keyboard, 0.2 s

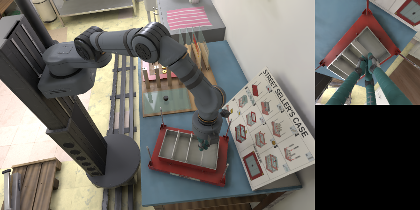R 109 768 389, 0 100 -1, 96 0 -28, 7. Base. Camera 875, -8 77 63, 99 10 0

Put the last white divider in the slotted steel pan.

> f1 x7
